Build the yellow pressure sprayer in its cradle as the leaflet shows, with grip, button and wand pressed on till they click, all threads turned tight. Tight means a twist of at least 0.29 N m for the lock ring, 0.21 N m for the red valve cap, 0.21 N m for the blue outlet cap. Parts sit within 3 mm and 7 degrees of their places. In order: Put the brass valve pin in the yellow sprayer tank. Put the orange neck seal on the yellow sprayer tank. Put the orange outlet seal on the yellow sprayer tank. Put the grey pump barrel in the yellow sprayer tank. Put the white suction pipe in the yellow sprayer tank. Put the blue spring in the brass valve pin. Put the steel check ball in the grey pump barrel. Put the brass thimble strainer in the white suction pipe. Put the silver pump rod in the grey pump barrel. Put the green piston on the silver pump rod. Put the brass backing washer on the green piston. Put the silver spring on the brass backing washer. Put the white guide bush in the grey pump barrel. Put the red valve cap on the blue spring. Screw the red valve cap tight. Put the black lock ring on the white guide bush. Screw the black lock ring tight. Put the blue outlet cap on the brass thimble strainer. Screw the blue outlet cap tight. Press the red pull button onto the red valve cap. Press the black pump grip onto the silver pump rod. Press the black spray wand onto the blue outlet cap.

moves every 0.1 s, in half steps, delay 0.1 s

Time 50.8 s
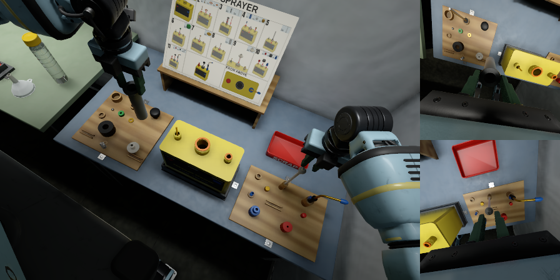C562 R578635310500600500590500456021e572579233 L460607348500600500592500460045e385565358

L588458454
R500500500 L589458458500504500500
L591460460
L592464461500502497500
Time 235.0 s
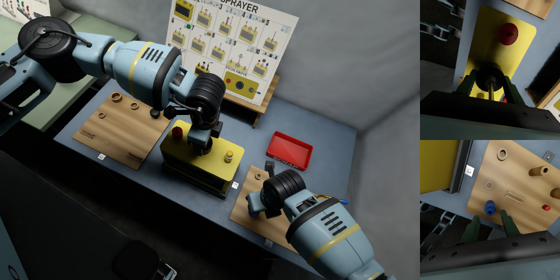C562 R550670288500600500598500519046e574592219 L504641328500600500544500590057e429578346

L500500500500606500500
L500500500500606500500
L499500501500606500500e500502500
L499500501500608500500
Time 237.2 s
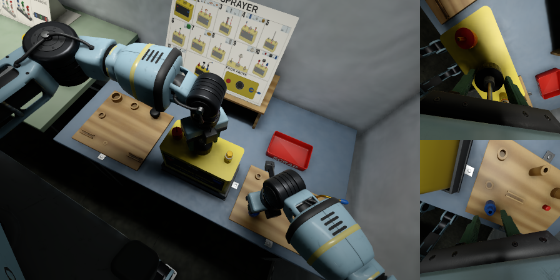C562 R550670288500600500598500519046e574591219 L504641329499600500592500540058e429580346

L500500500500500500490
L500500500500500500490
L500500500500500500490
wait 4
L500500500499534499500e499498501
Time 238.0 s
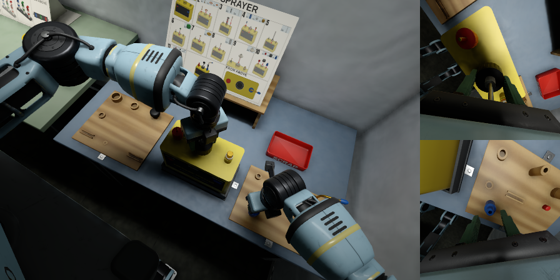C562 R550670288500600500598500519046e574591219 L504641328499600500592500540056e429580346

L500500500499564499500
L500500500499570499500
L500500500499560499500
L500500500497556500500
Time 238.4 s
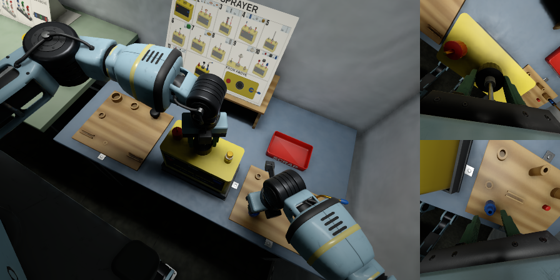C562 R550670288500600500598500519046e574591219 L504641328499600501600500505056e429580346

L500500500497556500500
L500500500497556500500
L500500500497556500500
L500500500497556500500
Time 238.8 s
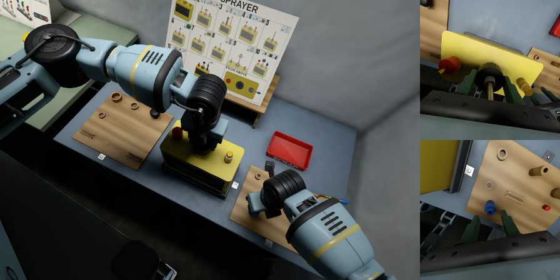C562 R550670288500600500598500519046e574591219 L504641329500600501591501459056e430581346

L500500500497556500500
L499500501497556500500
L499500501499554501500e497494500
L500500500500486500500e500498500
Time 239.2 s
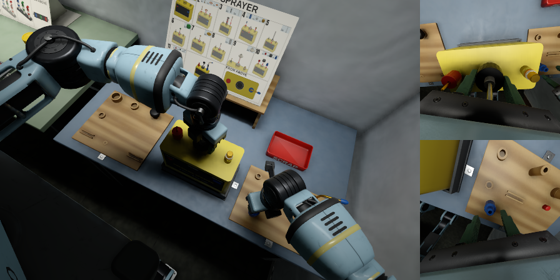C562 R550670288500600500598500519046e574591219 L504641329500600501569501427056e430582346

hold
hold
hold
hold
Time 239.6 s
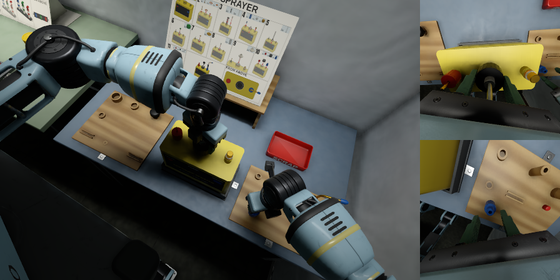C562 R550670288500600500598500519046e574592219 L504641328500600501574501432056e430582346

L500500503500498500500
L501500501500502500500
L500500500500504500500
L500500500500506500500
hold
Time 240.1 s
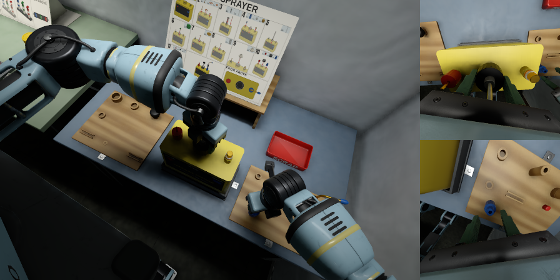C562 R550670288500600500598500519046e574592219 L504641329500600501573501432056e430582346

hold
R500514500
R500528500
R500538500
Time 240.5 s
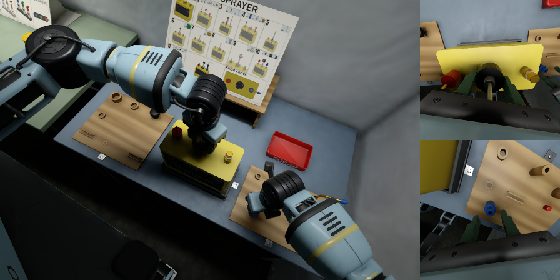C562 R549671288500600500598500519046e574592219 L504641329500600501573501431056e430582346

R500540500
R500542500
R500542500
R500536500
